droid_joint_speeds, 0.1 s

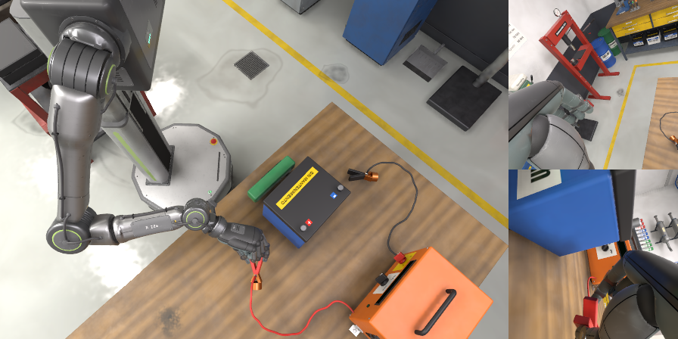R joints -22 42 119 -12 -47 18, 446 -600 981, 28 -60 -75, 96 12 27, 20, tips 20 29 148, 17 81 149, 8 54 74, -12 51 66, -26 50 60. L joints 115 -3 42 9 -115 34, 697 -133 1650, 0 0 -100, -100 0 0, 114, tips 18 13 147, 25 -124 148, 5 -124 149, -15 -125 145, -33 -123 122. Torso joints 928. Camera 437 -710 2006, 0 37 -93, 100 2 0

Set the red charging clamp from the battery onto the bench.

[0.16, -0.21, -0.25, 0.13, -0.12, -0.62, 0.96, 0.000, 0.000, 0.000, 0.000, 0.000, 0.000, 0.000, 0.000, 0.000, 0.000, 0.000, 0.000, 0.000, 0.000, 0.000, 0.00, 0.00, 0.01, 0.00, -0.01, 0.00, 0.00, 0.000, 0.000, 0.000, 0.000, 0.000, 0.000, 0.000, 0.000, 0.000, 0.000, 0.000, 0.000, 0.000, 0.000, 0.000, 0.000]
